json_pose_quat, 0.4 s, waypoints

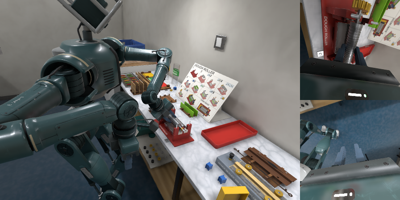R 269 -346 174, 1 1 -100, 50 -86 -1, 27. L 429 39 93, 59 33 -74, 64 37 67, 29. Base. Camera 363 -700 597, -7 88 -48, 99 10 4
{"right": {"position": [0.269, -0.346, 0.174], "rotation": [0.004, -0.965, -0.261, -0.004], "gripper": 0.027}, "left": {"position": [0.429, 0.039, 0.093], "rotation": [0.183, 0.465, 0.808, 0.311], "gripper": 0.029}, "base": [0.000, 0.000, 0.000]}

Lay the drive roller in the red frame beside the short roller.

{"left": {"position": [0.430, 0.039, 0.073], "rotation": [0.184, 0.466, 0.808, 0.312], "gripper": 0.000}}
